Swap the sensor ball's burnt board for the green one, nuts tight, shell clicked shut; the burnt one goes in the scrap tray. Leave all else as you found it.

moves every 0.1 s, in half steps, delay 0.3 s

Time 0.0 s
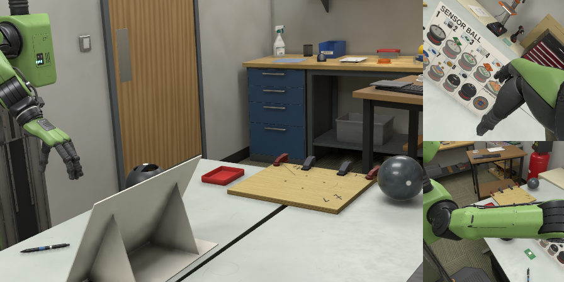C515 R400611590500600500590500456096t515488623i521606624m504606625r487607622e336510628

hold
R500496500
R500484500e500486500
R500470500e500468500
R501456502e498458501
R499446503e494454500
R499444503e491452499
R498448501e496454499
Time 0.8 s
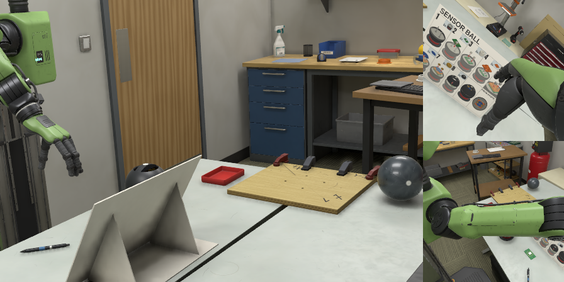C515 R400606589500600500590500456096t515488623i521606624m504606625r487607622e336505628

R498452501e498454501
R501452502e500456500
R501452502e498454501
R499452503e500454500
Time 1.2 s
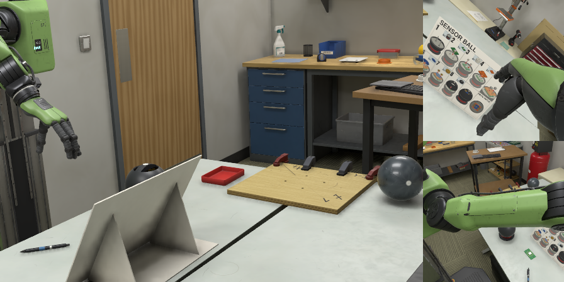C515 R400596589501600500590499456096t515488623i521606624m504606625r487607622e335497627

R498454501e500456500
R498460501e502456499
R499470503e506464500
R501486502
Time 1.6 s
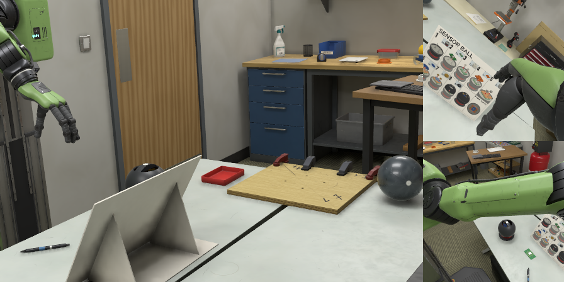C515 R401586589501600500590499456096t515488623i521606624m504606625r487607622e335487628

hold
hold
hold
hold
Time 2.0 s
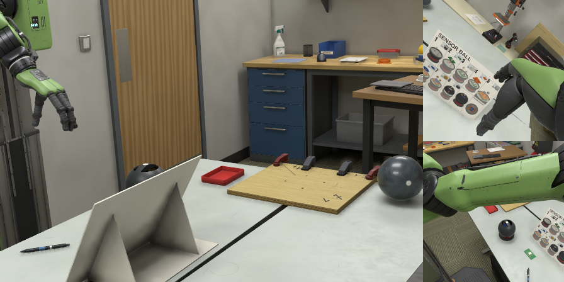C515 R400580590500600500590500456096t515488623i521606624m504606625r487607622e336480627

hold
B499500503
B498500508
B496500514
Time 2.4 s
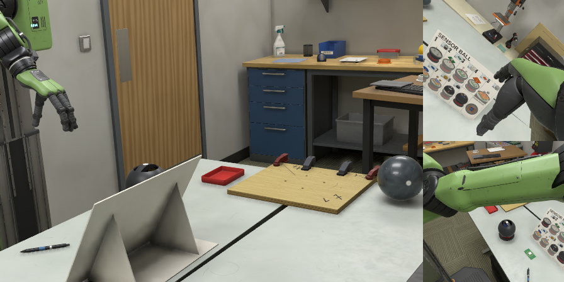C515 R400580589500600500590500456096t515488623i521606624m504606625r487607622e336480628

B495500520
B493500526
B492500532
R503500503 B490500538
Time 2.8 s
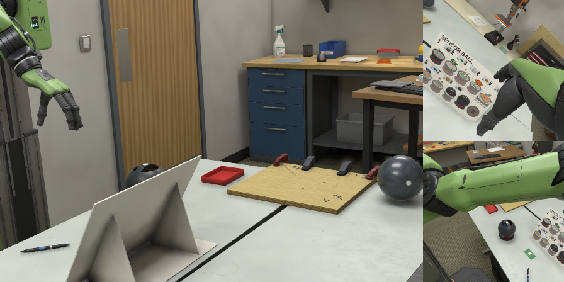C515 R405580593500600500591500459096t515488623i521606624m504606625r487607622e339480629

B489500544
B487499549
B486499553
R500498502 B485499557
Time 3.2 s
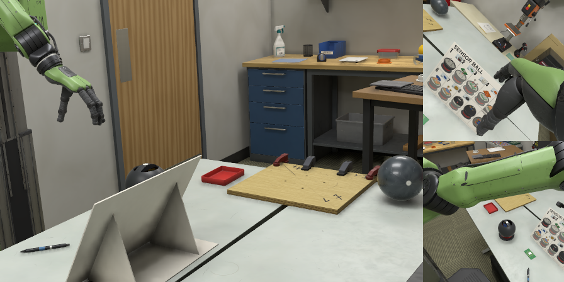C515 R416580602500600500594500467096t515488623i521606624m504606625r487607622e346480631

B484499562
B482499567
B481499571
B481499574
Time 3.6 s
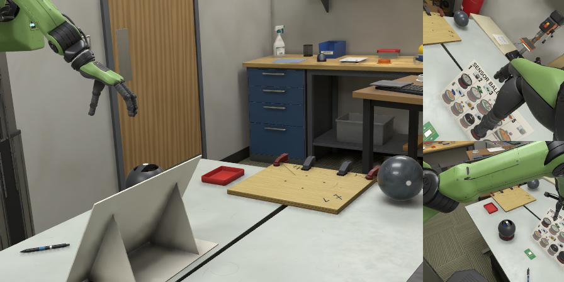C515 R434580622500600500599500483096t515488623i521606624m504606625r487607622e360480638

B480498577
B479498579
B478498581
R499498502 B478498583
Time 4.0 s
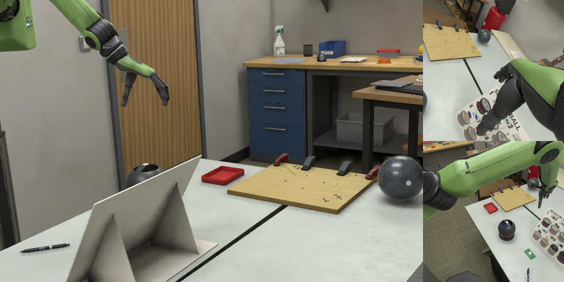C515 R452580651500600500600500504096t515488623i521606624m504606625r487607622e375480651

B478498585
B478498585
B477498587
B477498586
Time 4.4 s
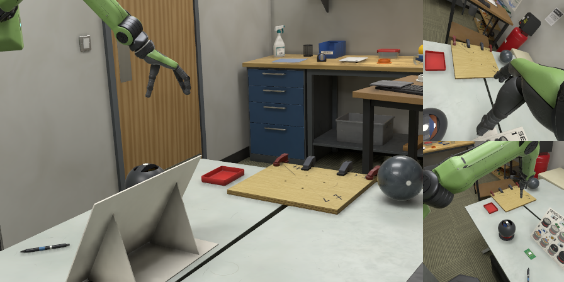C515 R465580693500600500595500532096t515488623i521606624m504606625r487607622e393480674

B477498587
B477498586
B477498585
B478498583
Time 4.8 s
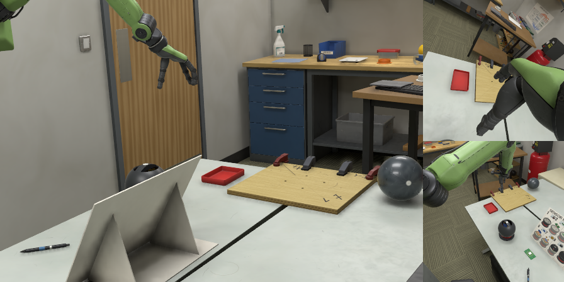C515 R467580729500600500585500552096t515488623i521606624m504606625r487607622e400480692

B479498582
B479498579
B480498576
R499500498 B481498573
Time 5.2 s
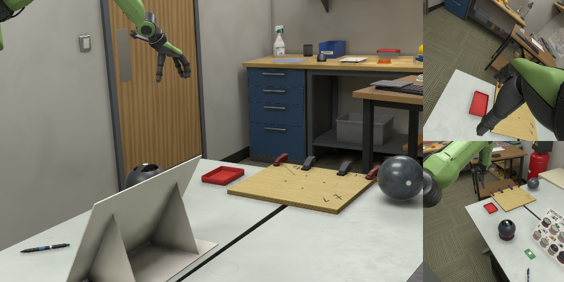C515 R459580769500600500569500572096t515488623i521606624m504606625r487607622e404480716

B482498570
B482498566
B484498561
B485498556
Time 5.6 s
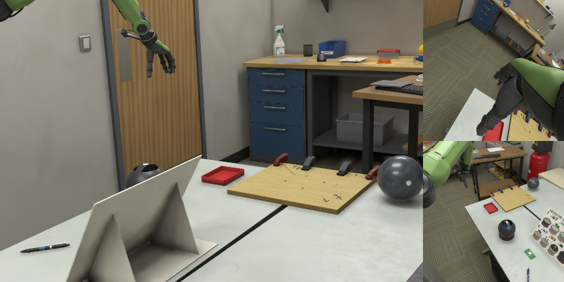C515 R444580801500600500551500586096t515488623i521606624m504606625r487607622e402480738

B486499552
R502500498 B488499548
B489499543
B490499538
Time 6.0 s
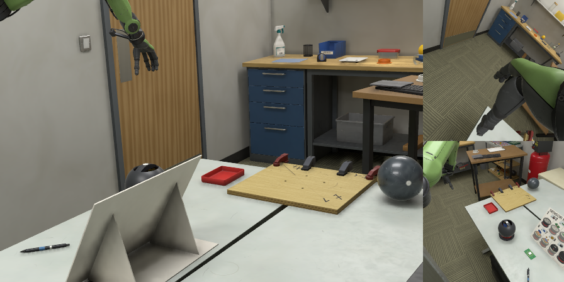C515 R427580825500600500535500594096t515488623i521606624m504606625r487607622e397480755

B492499532
B494499526
B495499521
R502500500 B496499515
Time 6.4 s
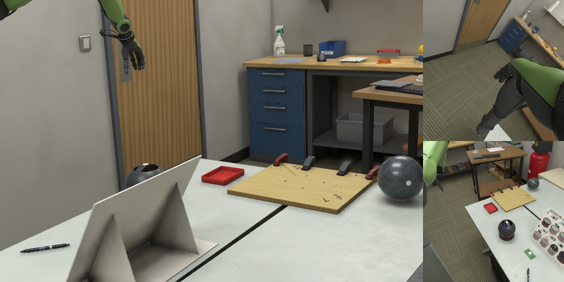C515 R414580838500600500523500597096t515488623i521606624m504606625r487607622e392480766

R502500498 B498499509
B500499503
B504499495
B510499487
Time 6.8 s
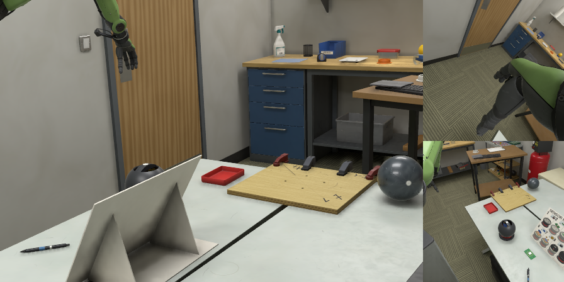C515 R407580843500600500518500598096t515488623i521606624m504606625r487607622e389480771

B516499478
R502502502 B522499472
B527498466
R502502502 B531498460
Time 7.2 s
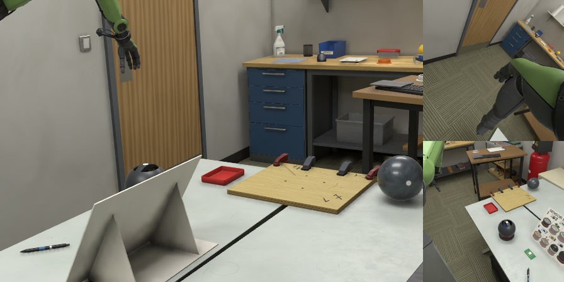C515 R412580841500600500521500598096t515488623i521606624m504606625r487607622e390480770

B536498453
R502500500 B540498446
B544497439
B547497433
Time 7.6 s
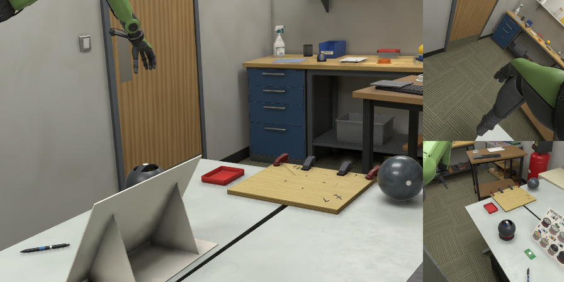C515 R431580832500600500535500594096t515488623i521606624m504606625r487607622e400480765

R502502499 B550497430
B552497426
B553496422
R501500497 B554496420
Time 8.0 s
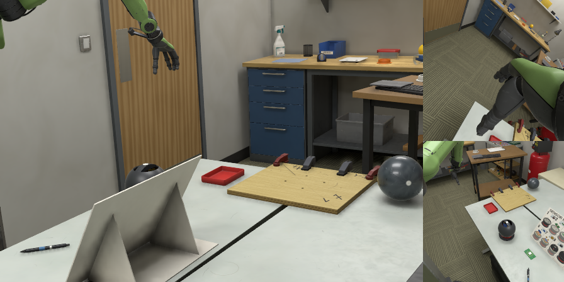C515 R453580818500600500552500586096t515488623i521606624m504606625r487607622e408480759

B554496421
B554496421
B553496421
B552496423
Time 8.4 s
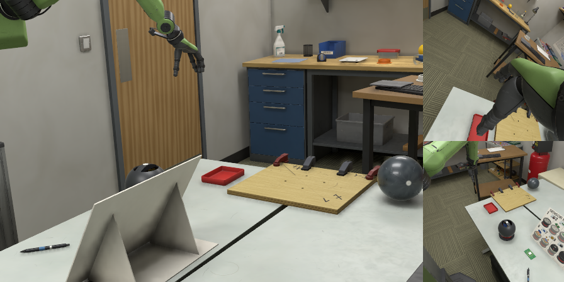C515 R479580790500600500573500568096t515488623i521606624m504606625r487607622e421480743

B549497427
R500500500 B547497431
B543497436
B540498441
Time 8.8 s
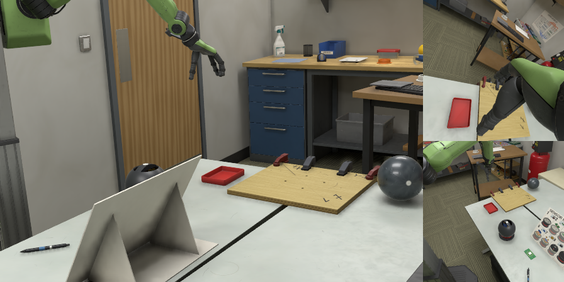C515 R494580764500600500586500552096t515488623i521606624m504606625r487607622e426480732

R497498501 B536498448
B531499455
B526499462
B521499470
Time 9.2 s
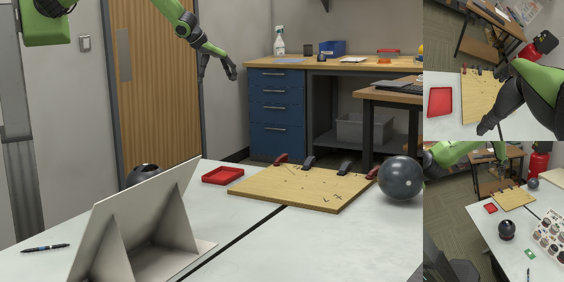C515 R502580739500600500594500534096t515488623i521606624m504606625r487607622e430480720

B515499477
R499498502 B509500486
R498498504 B504500494
hold
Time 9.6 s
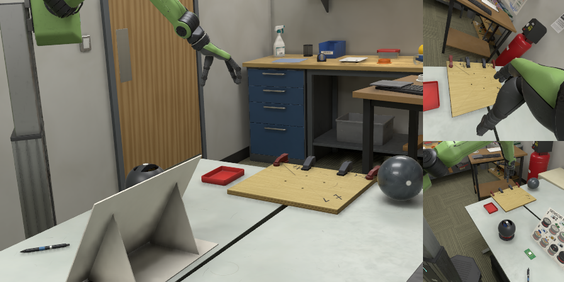C515 R505580723500600500597500523096t515488623i521606624m504606625r487607622e431480712

hold
hold
R500500500
hold
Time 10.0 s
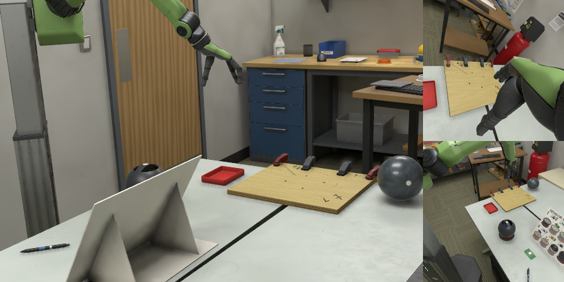C515 R505580722500600500598500522096t515488623i521606624m504606625r487607622e431480711

hold
hold
E499500
E484499
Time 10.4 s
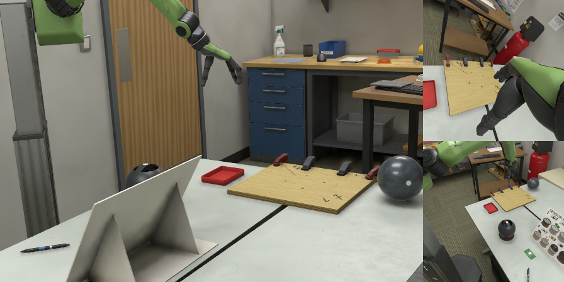C515 R505580721500600500598500522096t515488623i521606624m504606625r487607622e431480710

E456496
E422493
E394491
E381490
E387491
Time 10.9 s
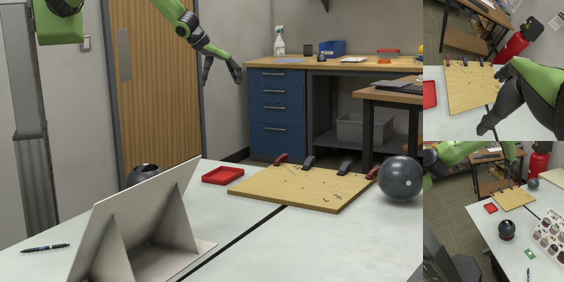C515 R505580721500600500598500522096t515488623i521606624m504606625r487607622e431480710

E410493
E445496
hold
hold
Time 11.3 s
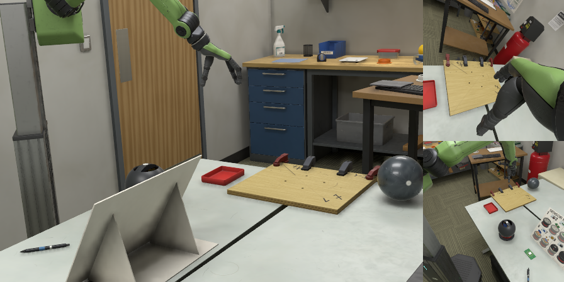C515 R505580721500600500598500522096t515488623i521606624m504606625r487607622e431480710

hold
hold
hold
hold
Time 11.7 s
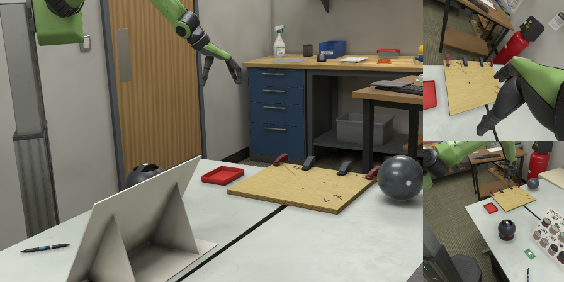C515 R505580721500600500598500522096t515488623i521606624m504606625r487607622e431480710

hold
Rr500498500
Ri501500500m501500500r500475500
Ri502500500m502500500r501445484
Ri502500500r502441459
Rr502463446
Rr501489465
Rr501499485
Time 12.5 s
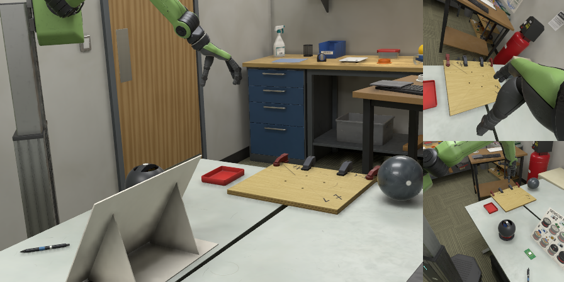C515 R505580721500600500598500522096t515488623i522605624m505606625r488577620e431480710

Rr501500495
R499502496t500505501i500492501m500495500
R490510478501506496500t500512501i500485501m500488500
R478522457502512493500t500512501i501486501m500488500
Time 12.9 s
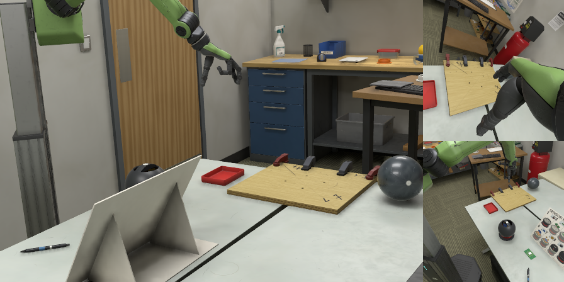C515 R505580721500600500598500522096t515488623i523606624m506606625r490541569e431480710

R463534437503518490500t500513500i501489500m500488500
R452544426502522489500t500512500i500489500m500488500
R442552427502524489500t500513500i500489500m500488500
R439554435500526489500t500513500i500489500m500488500
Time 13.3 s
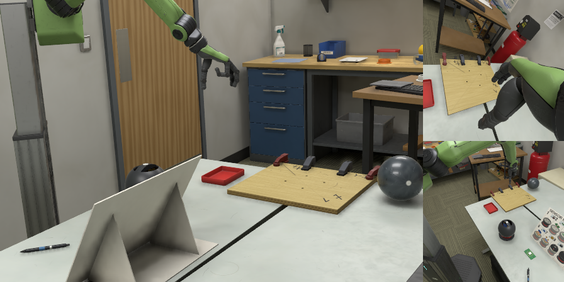C515 R503583717503600501598497517080t515498624i523592626m506596625r490540566e428482706

R436556444499526492500t500510500i500495500m501490500
R432558452500526494500t500503500i500496500m501495500
R426562460501526496500t500502500m500497500
R423564468499526498500t500503499i500496499m500497499
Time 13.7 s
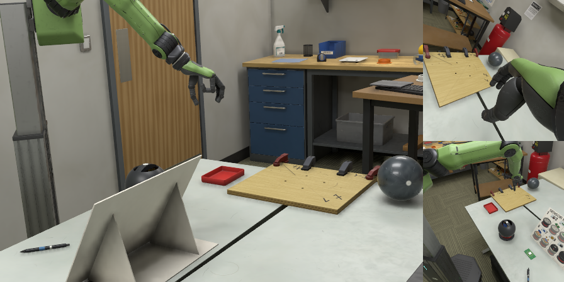C515 R492593701511599501599489500051t515513624i524578626m506581625r490540566e414494692

R422564477500526500500t501515497i499492498m499492498r500500498
R421562488501526502500t500504500i500498500m500498500r499500500
R421562498501526504500t500497501i500503501m500502501r500500501
R420562507501526504500
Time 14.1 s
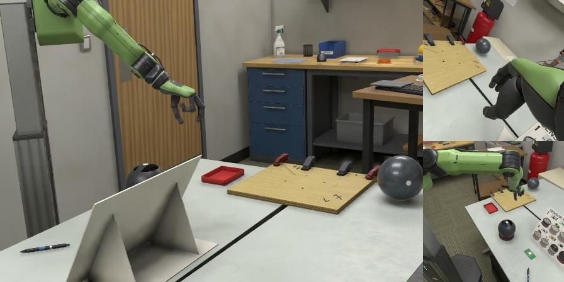C515 R477606692515599499597485481041t515519624i524574625m506575625r490540566e397509683

R421562515502524506500
R421558522503522508500
R425552529503522509500
R435546532503518509500
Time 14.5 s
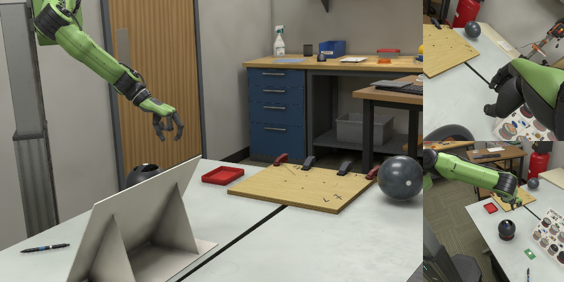C515 R458621692512599497591488460038t515521624i524574626m506574625r490540566e376530682

R451534528503514508500
R466524518502510506500
R482512510
hold
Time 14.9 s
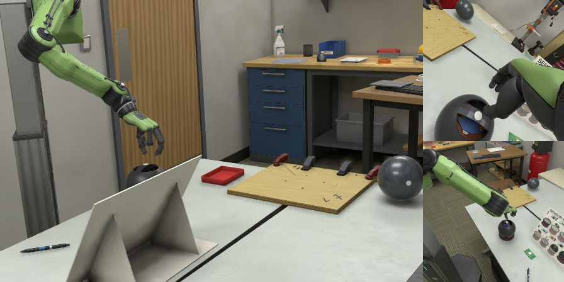C515 R444631697506600498585494448039t515520624i524574626m506574625r490540566e366540686

R498500501
hold
R500502500
R500516500
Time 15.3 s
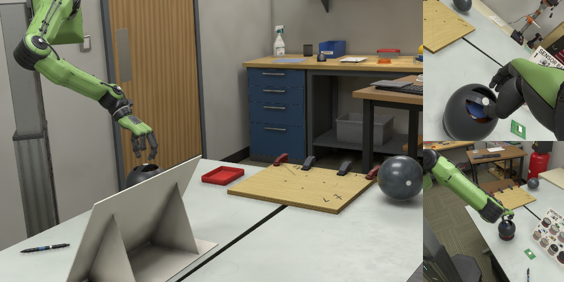C515 R440634699503600499583497444039t515520624i524574626m506574625r490540566e362544688

R502528499500498500500
R502532499
R502528499501500502500
R503526501
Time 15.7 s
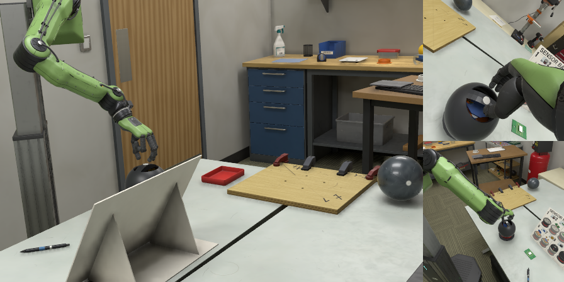C515 R439637699503600499583497445039t515520624i524574626m506574625r490540566e361546689

R503522501
R500512500
hold
hold
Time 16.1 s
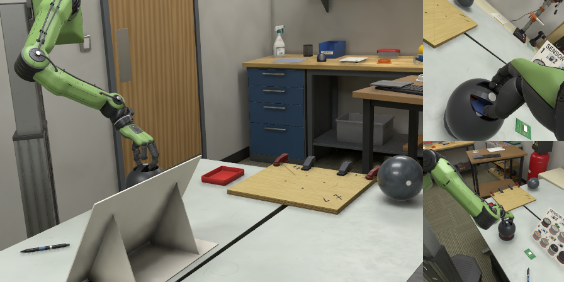C515 R440643699502600499583498445039t515520624i524574626m506574625r490540566e358554694

Rt500505500i500494500m500495500
hold
Rt500505500i500494500m500495500
Rt500504500i500494500m500495500
Rt500504500i500494500m500495500
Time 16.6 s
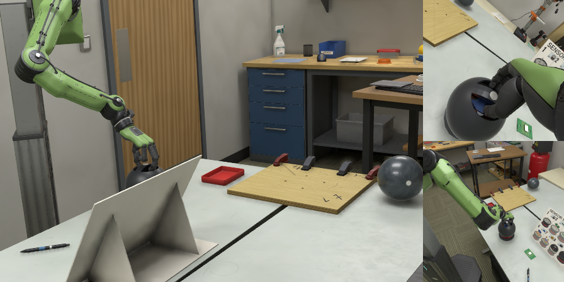C515 R440644699502600499583498445037t515521624i524573626m506573625r490540566e358555695

Rt500504500i500494500m500495500
Rt500504500m500495500
Rt499500500i500499499m500495500
Rt500508498i499494498m500496498r500500499
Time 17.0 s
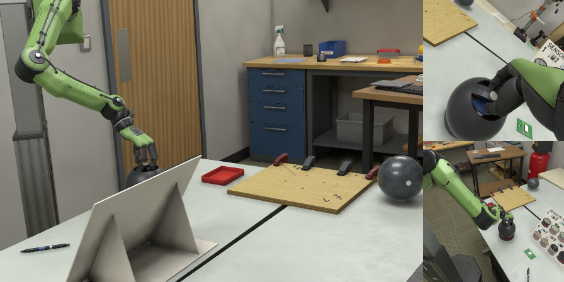C515 R440644699502600499583498445024t515527624i524565626m506566625r490540566e358555695

Rt502521493i498488496m500491495r500500497
Rt503532487i497482494m499486493
Rt504533486i497482493m499485493r500500497
Ri497481493m499485493r500500497
hold
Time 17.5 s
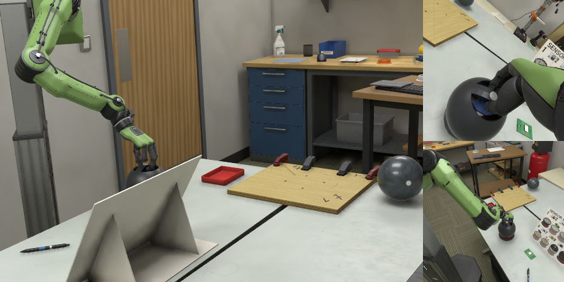C515 R440644699502600499583498445019t515529624i524563625m507563625r490540564e358555695

Rr500500497
Rr500500497
hold
R500496500r500501498
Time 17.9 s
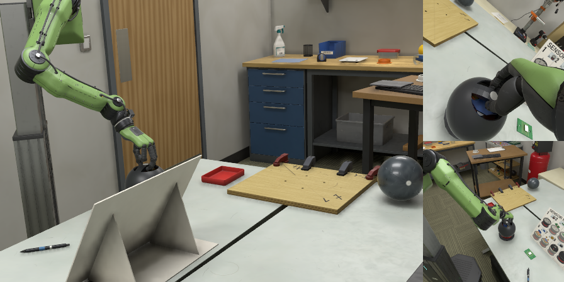C515 R440644699502600499583498445018t515530624i523562626m507563625r490541561e358555695

R500484500
R498474501
R496480501i498481493r499501498
R499492503500500500500
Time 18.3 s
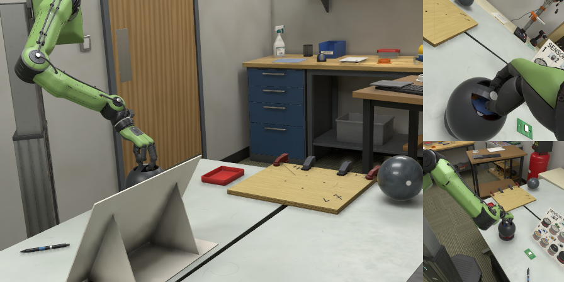C515 R440643699502600499583498445018t515530624i523562626m507563625r490541558e358554694

hold
hold
R497468499
R502438499499500498500
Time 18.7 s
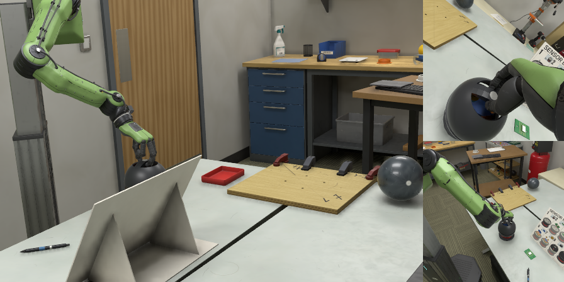C515 R440640699502600499583498445018t515530624i524562626m507563625r490542556e359551692

R520432510500500494500
R540444522499500490500
R561456534492502490500
R579464542488502489500
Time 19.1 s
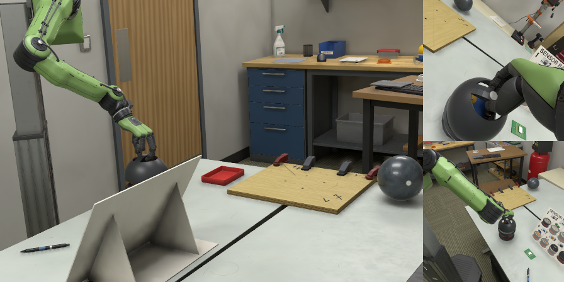C515 R440633699503600499583496445018t515530624i524562626m507563625r489542556e363543687

R590474544486504496500
R599484539488504502500
R598512525494502506500
R593540510501502508500
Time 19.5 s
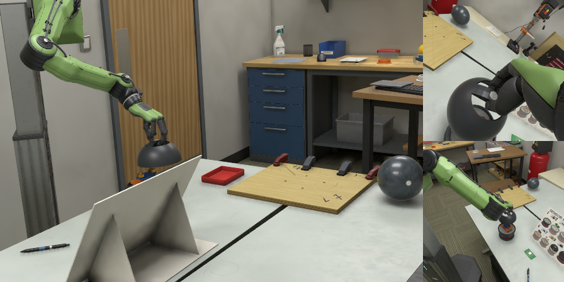C515 R452624705510599494582488444018t515530624i524562626m507563625r489542556e366548690

R572566494505502507500
R553582481506500504500
R537592474506500504500
R532592472505500502500
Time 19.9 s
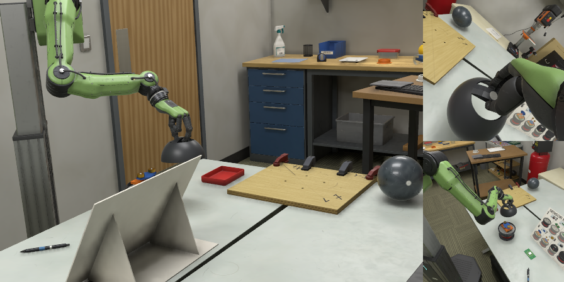C515 R472626711506599489581489443018t515530624i524562626m507563625r489542556e378572709

R532590470507500502500
R530586470
R521572476504502501500
R512558481504502501500
